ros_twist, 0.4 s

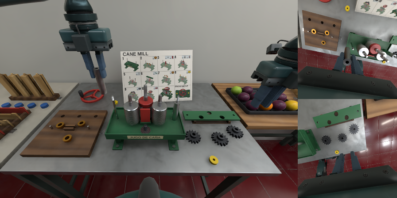R 384 -337 211, 0 0 -100, -1 -100 0, 21. L 449 158 274, 0 0 -100, -1 -100 0, 22. Base. Head 0 38. Camera 116 0 433, 79 0 -61, 0 -100 0

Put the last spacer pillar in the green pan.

right_twist: {linear: {x: 0.000, y: 0.000, z: 0.000}, angular: {x: 0.00, y: 0.00, z: 0.00}}
right_gripper: {position: 0.021}
left_twist: {linear: {x: -0.001, y: -0.017, z: -0.011}, angular: {x: 0.00, y: 0.00, z: 0.00}}
left_gripper: {position: 0.000}
cmd_vel: {linear: {x: 0.000, y: 0.000}, angular: {z: 0.000}}
head: {pan: 0.00, tilt: 0.00}
